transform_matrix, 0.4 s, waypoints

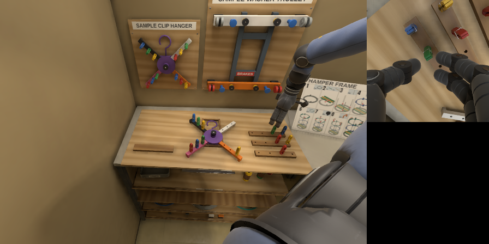R 446 -843 935, 0 2 -100, -30 95 2, 21, tips 0 -23 177, 15 21 178, -15 21 178. Base. Head -32 41. Camera 136 -67 1545, 63 -39 -67, -53 -85 -1
matrix: -0.954 -0.298 -0.001 0.446 -0.298 0.954 0.016 -0.843 -0.004 0.015 -1.000 0.935; gripper: 0.021; thumb: 0.000 -0.023 0.177; index: 0.015 0.021 0.178; middle: -0.015 0.021 0.178
base: 0.000 0.000 0.000
head: -0.562 0.720

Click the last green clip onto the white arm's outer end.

matrix: -0.955 -0.298 -0.001 0.447 -0.298 0.954 0.015 -0.843 -0.003 0.014 -1.000 0.897; gripper: 0.011; thumb: 0.000 -0.018 0.177; index: 0.015 0.017 0.178; middle: -0.015 0.016 0.178
